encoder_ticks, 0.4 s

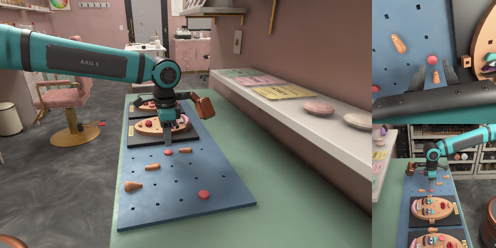R joints -18 17 87 0 76 10, 786 236 67, 0 0 -100, -14 99 0, 38. Camera 802 -376 418, 7 90 -43, 100 -8 -1
1843,2238,3033,2048,2918,2160,38

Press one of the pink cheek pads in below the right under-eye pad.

1847,2241,3048,2045,2899,2156,38
